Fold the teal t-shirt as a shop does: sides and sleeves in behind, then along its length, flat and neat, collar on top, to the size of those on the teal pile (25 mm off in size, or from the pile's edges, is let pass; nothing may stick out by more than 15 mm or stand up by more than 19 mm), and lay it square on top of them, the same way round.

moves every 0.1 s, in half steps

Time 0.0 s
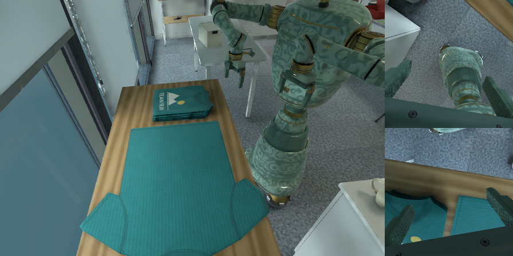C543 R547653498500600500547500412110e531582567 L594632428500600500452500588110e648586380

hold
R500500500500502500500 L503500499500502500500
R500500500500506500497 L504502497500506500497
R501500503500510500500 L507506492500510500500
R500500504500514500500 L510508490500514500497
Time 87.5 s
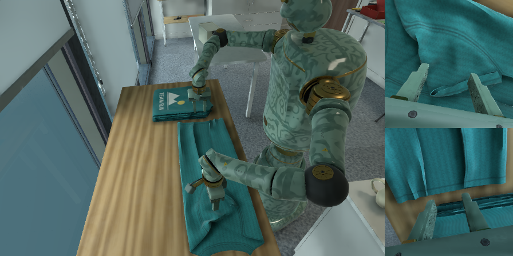C543 R502682476500600499401500487039e533611540 L512690350500600500472500596061e572611316

L457514474499468502500
L463512477500474500500
L472508480500480500503
L480506487499484502500
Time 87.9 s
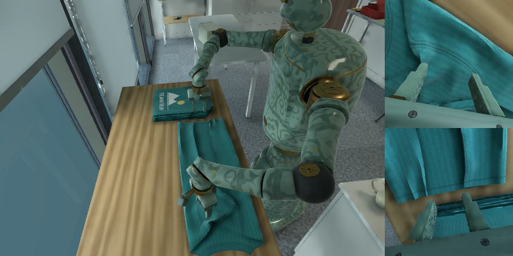C543 R502682476500600499401500487039e533611540 L504693345501600500453500589064e567612319

L489506491499490502500
L497508498e494496503
L500516500
L502524501
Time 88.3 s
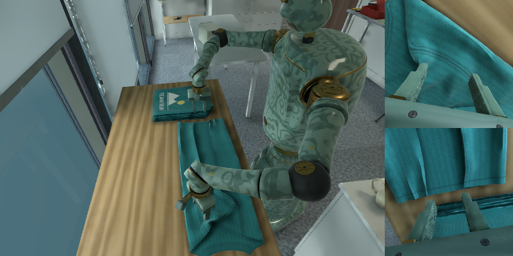C543 R502682476500600499401500487039e533611540 L502695344500600500450500586064e565612319

L504530500
L504532500
L503528502
L503520502
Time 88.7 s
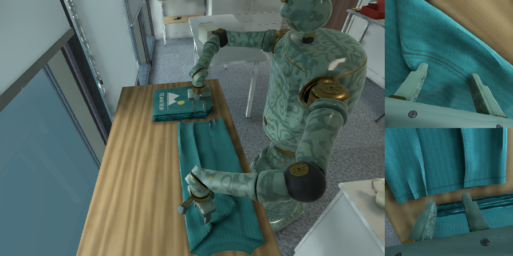C543 R502682476500600499401500487039e533611540 L503701344500600500450500586064e564615320

L505510503
L512504507
L517500510
L519498511
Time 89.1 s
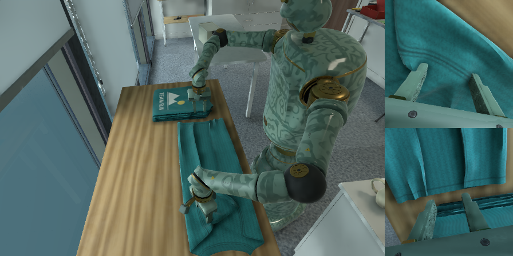C543 R502682476500600499401500487039e533611540 L505703346500600500450500586064e565615320

L519496511
L523496513
L526498515
L527498517
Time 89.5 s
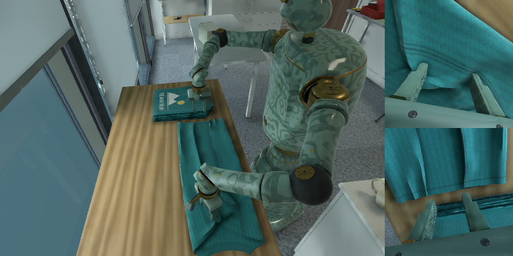C543 R502682476500600499401500487039e533611540 L510703348500600500450500586064e567615318

L528498516
L528498516
L528498516
L527498517
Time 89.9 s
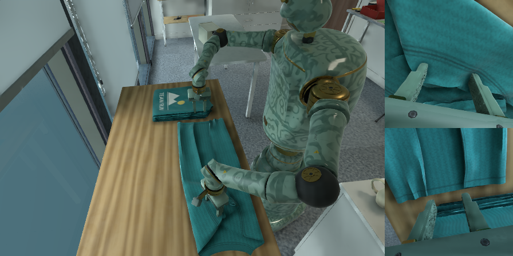C543 R502682476500600499401500487039e533611540 L515702351500600500450500586064e570614317

L528498516
L528498516
L521498512
L510498506
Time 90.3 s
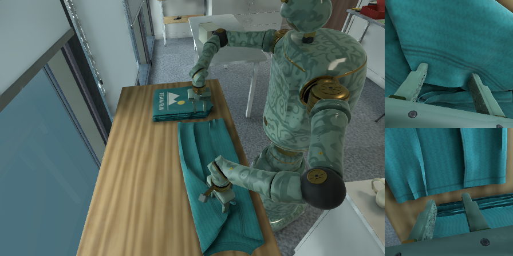C543 R502682476500600499401500487039e533611540 L520702354500600500450500586064e573614316

hold
hold
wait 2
L498502499
L495504497
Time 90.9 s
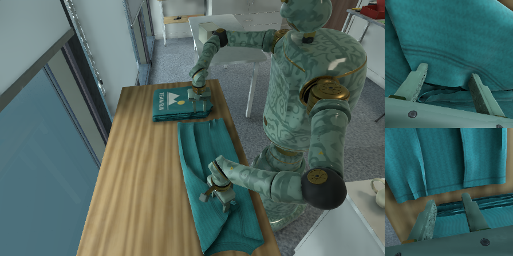C543 R502682476500600499401500487039e533611540 L520702355500600500450500586064e572614316

L490504494
L483502490
L480500487
L480498487
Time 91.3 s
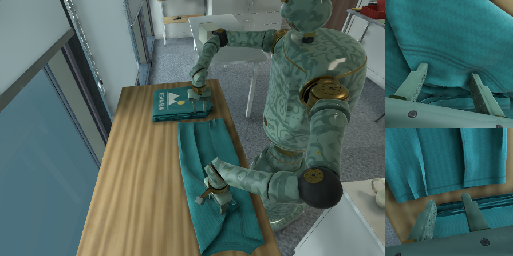C543 R502682476500600499401500487039e533611540 L517703353500600500450500586064e571615317

L479498488
L479500488
L481500489
L481500489
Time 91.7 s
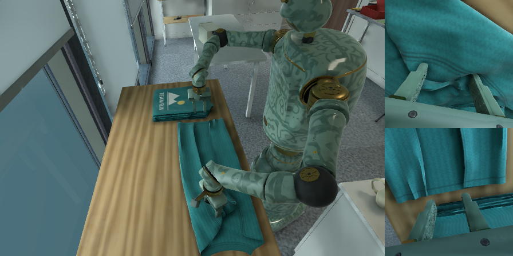C543 R502682476500600499401500487039e533611540 L513703350500600500450500586064e569615318

L480498487
L480498487
L480500487
L479500488
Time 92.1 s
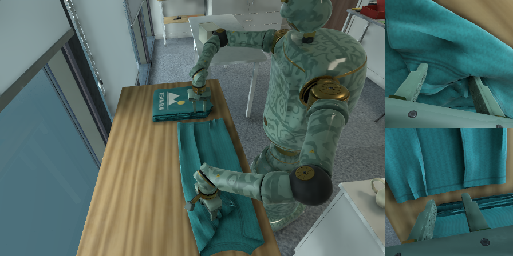C543 R502682476500600499401500487039e533611540 L509703348500600500450500586064e567615319

L479500488e490496506
L481498489e490496506
L482498488e490498506
L482500488e486500508
